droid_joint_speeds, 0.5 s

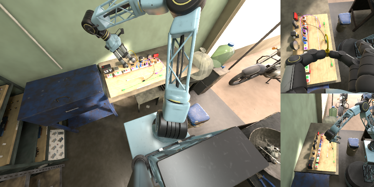R joints 26 35 67 101 126 -100 60, 623 69 391, -7 -59 -80, -99 11 0, 5, tips 0 -15 157, 30 95 176, 0 13 159, -30 94 176. Torso joints 555. Camera 4 181 850, 48 -17 -86, -33 -94 0

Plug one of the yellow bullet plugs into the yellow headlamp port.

[-0.26, 0.02, -0.42, -0.06, -0.12, 0.00, -0.07, 1.00, 0.000, -0.003, 0.002, 0.000, 0.000, 0.000, 0.000, 0.000, 0.000, 0.000, 0.000, 0.000, 0.002]
